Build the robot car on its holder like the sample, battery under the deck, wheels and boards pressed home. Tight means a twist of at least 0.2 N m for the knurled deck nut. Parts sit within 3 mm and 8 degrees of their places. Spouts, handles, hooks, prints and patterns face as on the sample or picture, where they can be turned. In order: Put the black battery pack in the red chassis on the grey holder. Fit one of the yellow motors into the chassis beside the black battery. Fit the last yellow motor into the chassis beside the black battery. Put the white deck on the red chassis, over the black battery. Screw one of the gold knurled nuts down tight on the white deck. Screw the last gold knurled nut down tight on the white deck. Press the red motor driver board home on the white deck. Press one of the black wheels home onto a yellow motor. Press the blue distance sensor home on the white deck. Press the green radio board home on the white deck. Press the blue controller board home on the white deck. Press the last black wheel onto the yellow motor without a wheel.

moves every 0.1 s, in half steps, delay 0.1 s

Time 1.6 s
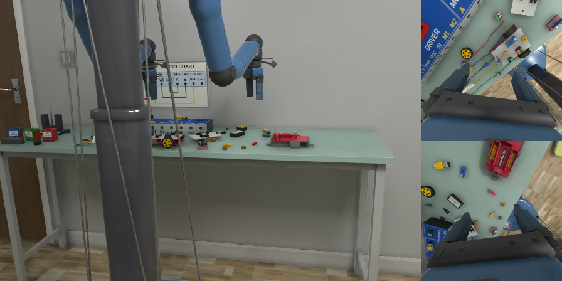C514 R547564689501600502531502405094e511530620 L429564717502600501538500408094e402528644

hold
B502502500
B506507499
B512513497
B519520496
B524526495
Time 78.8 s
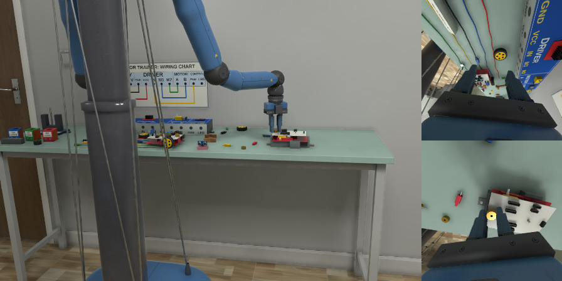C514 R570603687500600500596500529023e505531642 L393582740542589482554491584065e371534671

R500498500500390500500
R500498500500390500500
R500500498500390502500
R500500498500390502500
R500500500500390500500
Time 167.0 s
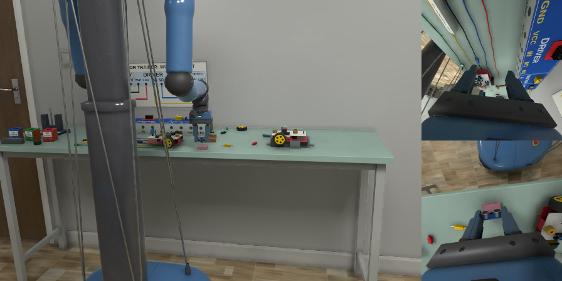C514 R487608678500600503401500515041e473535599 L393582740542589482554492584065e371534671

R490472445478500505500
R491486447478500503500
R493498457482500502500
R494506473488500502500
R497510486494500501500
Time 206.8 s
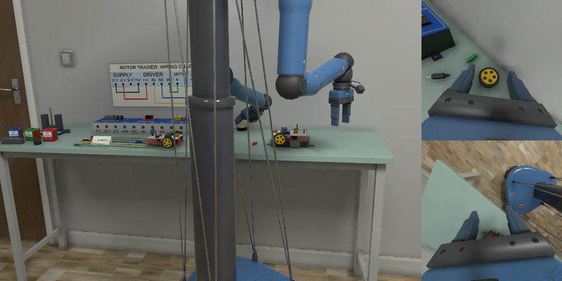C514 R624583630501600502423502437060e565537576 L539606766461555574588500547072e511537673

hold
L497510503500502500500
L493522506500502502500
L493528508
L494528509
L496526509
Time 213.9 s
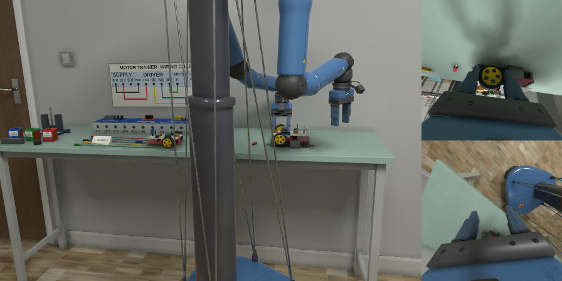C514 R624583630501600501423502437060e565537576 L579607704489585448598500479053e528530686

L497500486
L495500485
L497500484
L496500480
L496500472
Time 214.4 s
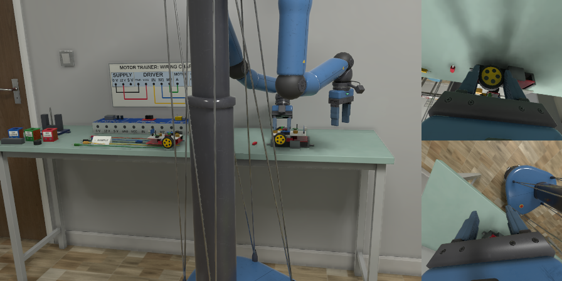C514 R624583630501600501423502437060e565537576 L579609702489585449598500479053e528530685

L493500467
L493500467
L492502461
L490502455
hold
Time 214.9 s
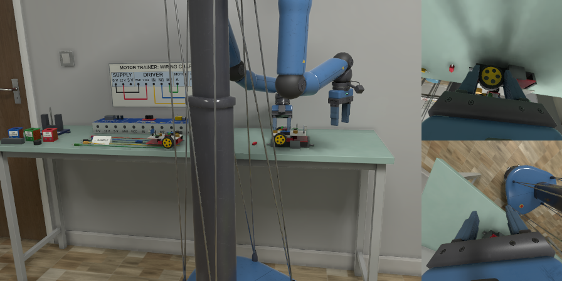C514 R624583631501600501423502437060e565537576 L579608700490586450598500479053e525532682

L490504455
hold
hold
L493504469
L495506478
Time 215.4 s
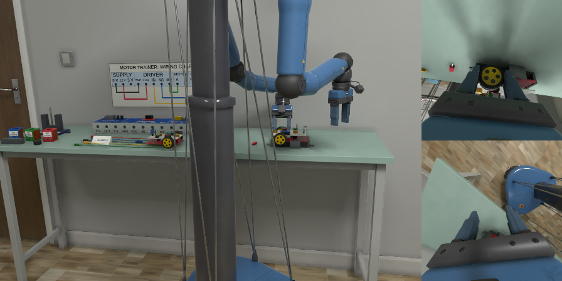C514 R624584631501600501423502437060e565537576 L579608700490587451598500479053e524532681

L500504490
L502502498
L503502503
L504500507
hold
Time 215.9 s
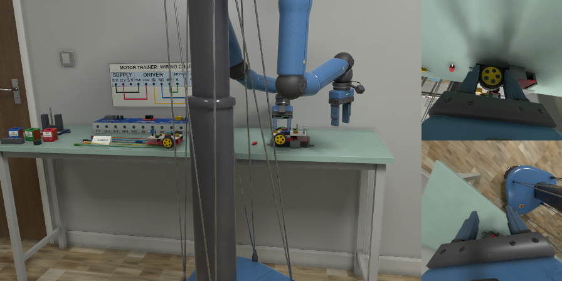C514 R624583629501600502423502437060e565537575 L579609700488585448598500478053e528530684

hold
hold
hold
L500498500
L499500496502498500510
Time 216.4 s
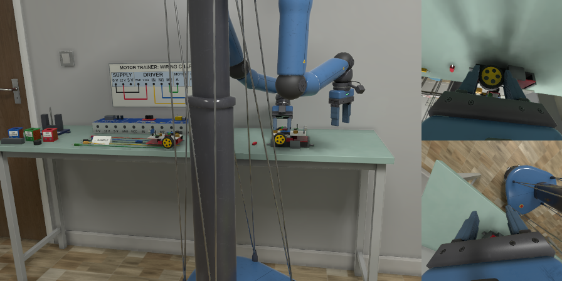C514 R624583630501600502423502437060e565537575 L579609701488584447598500478053e528530685

L499500494500498500506
hold
hold
hold
hold
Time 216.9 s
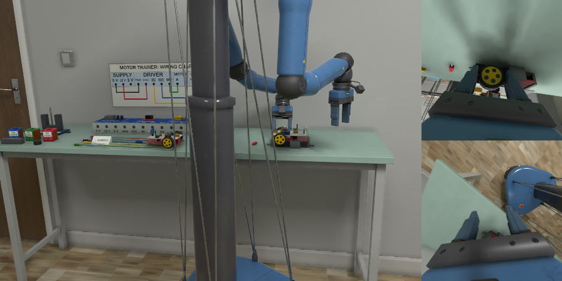C514 R624583630501600501423502437060e565537576 L579609700489584447598500479059e527531684

hold
hold
L501486504
L499472506500500500506
L495462505502500498500
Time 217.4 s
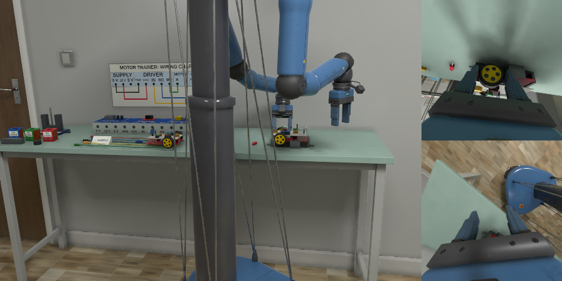C514 R624583630501600501423502437060e565537576 L579607701489584447598500479059e527531684

L490454502505500495500
L476446493510500490500
L461442482516500486500
L449440472519500482500
L444442469520500477500
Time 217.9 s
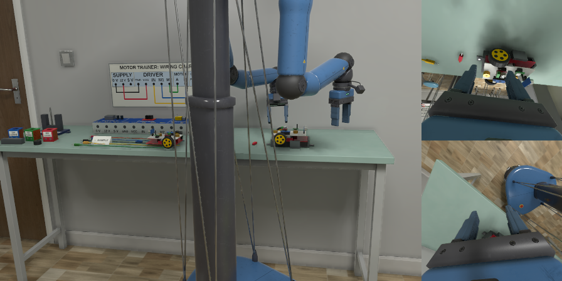C514 R624583630501600501423502437060e565537576 L573593699497590456598493479065e516535676

L451454470516500478500
L460472474513502483500
L474490483510502488500
L486504491
L495508497502500498500
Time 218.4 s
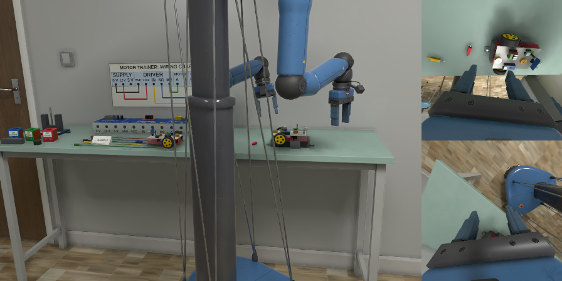C514 R624583630501600502423502437060e565537576 L562585693512594468595480477065e497538659

hold
L498500500
hold
hold
hold
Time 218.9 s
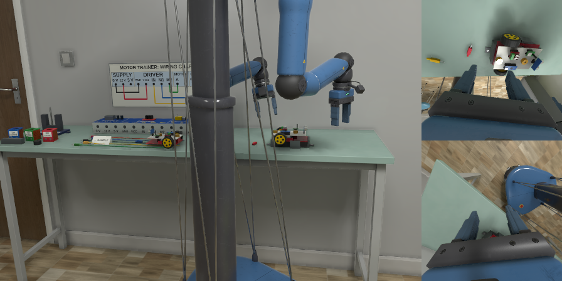C514 R624583630501600502423502437060e565537576 L562585693512594468595480477065e495538658

hold
hold
hold
hold
hold
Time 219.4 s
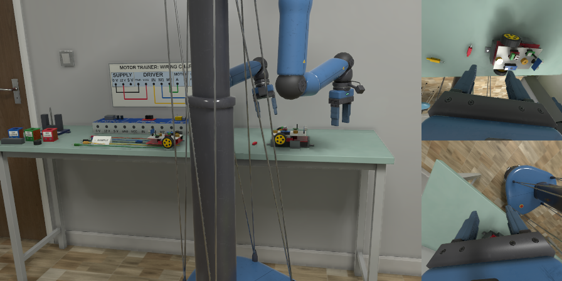C514 R624583630501600502423502437060e565537576 L562585693512594468595480477065e495538658

hold
hold
hold
hold
hold
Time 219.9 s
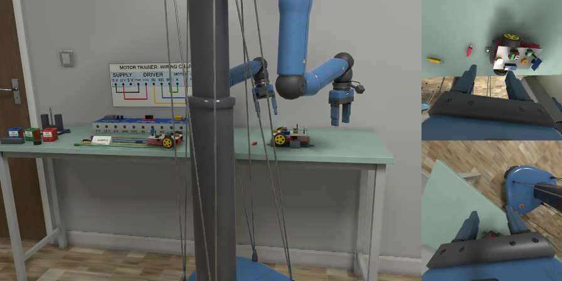C514 R624583630501600502423502437060e565537576 L562585693512594468595480477065e495538658

done
